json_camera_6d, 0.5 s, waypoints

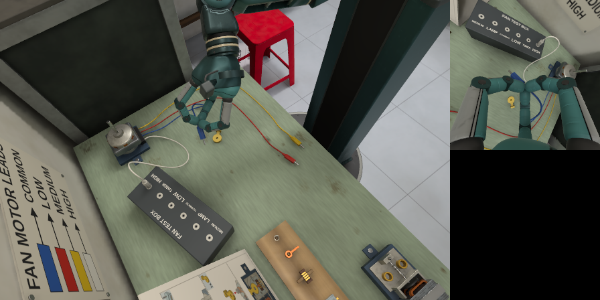R -58 -53 561, -39 75 54, -68 -63 37, 3, tips 0 -10 134, 8 5 136, -8 5 136. Base. Camera 623, -10 -46 -88
{"arm": {"position": [-0.058, -0.053, 0.561], "rotation": [-0.617, 0.224, -0.754, -0.683, -0.628, 0.373], "gripper": 0.003, "thumb": [0.000, -0.010, 0.134], "index": [0.008, 0.005, 0.136], "middle": [-0.008, 0.005, 0.136]}, "base": [0.000, 0.000, 0.000]}

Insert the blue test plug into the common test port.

{"arm": {"position": [-0.086, 0.002, 0.541], "rotation": [-0.065, 0.460, -0.886, -0.849, -0.491, -0.193], "gripper": 0.000, "thumb": [0.000, -0.010, 0.134], "index": [0.004, 0.002, 0.133], "middle": [-0.005, 0.003, 0.133]}, "base": [0.000, 0.000, 0.000]}
